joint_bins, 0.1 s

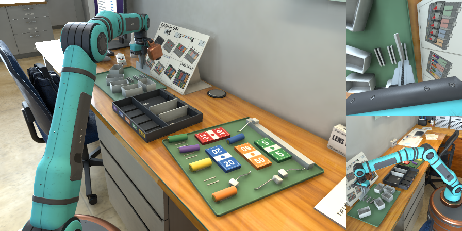R joints -55 33 66 0 81 130, 578 750 77, 0 0 -100, 97 26 0, 3. Camera 198 -577 561, 34 80 -50, 92 -39 0

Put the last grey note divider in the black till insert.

131 120 139 128 125 102 0
